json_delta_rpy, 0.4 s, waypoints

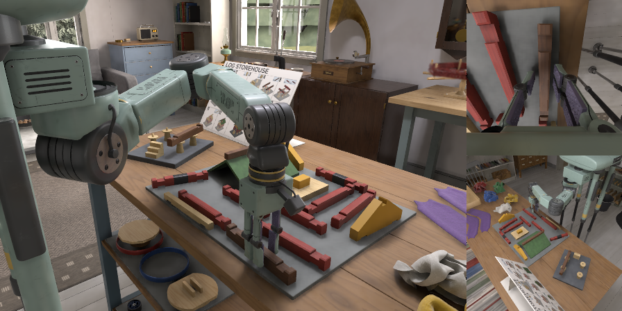R 468 -198 836, 0 0 -100, -100 5 0, 34. Base. Camera 65 -613 1253, 58 73 -37, 78 -62 0

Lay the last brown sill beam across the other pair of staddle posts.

{"arm": {"position": {"x": -0.2, "y": 0.1, "z": -3.4}, "grip": 0.08}, "base": {"forward": -0.1, "left": -0.1, "turn_left": 0.0}}
